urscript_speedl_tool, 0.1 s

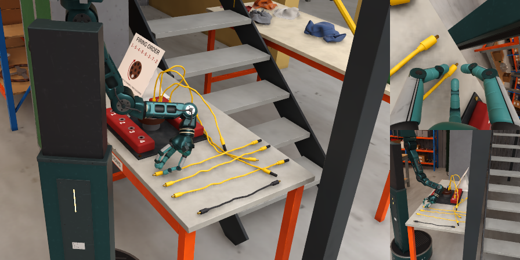R -68 1057 1538, -62 69 -37, -74 -36 57, 29, tips 0 -23 152, 19 11 152, -20 12 152. Base. Camera 1952, 3 50 87, 100 -6 0

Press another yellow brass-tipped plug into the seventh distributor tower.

speedl(in_tool([-0.013, -0.009, 0.041, -0.04, 0.03, 0.10]), a=5)
rq_move(205)
set_thumb([0.000, 0.000, 0.000])
set_index([0.000, 0.000, 0.000])
set_middle([0.000, 0.000, 0.000])
set_base([0.000, 0.000, 0.00])
